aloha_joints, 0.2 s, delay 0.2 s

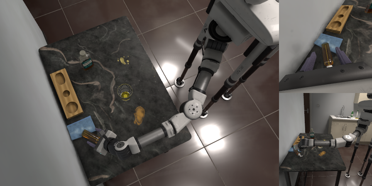R joints -40 80 82 49 55 61 67, 979 29 834, 38 -70 -61, -88 -47 0, 65. Torso joints 559. Base. Camera 926 329 2102, -20 -27 -94, -84 55 2
[-0.701, 1.399, 1.439, 0.854, 0.968, 1.069, 1.164, 0.59, 0.559, 0.000, 0.000, 0.000]

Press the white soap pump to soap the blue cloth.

[-0.707, 1.353, 1.453, 0.864, 0.987, 1.022, 1.174, 0.59, 0.559, 0.000, 0.000, 0.000]
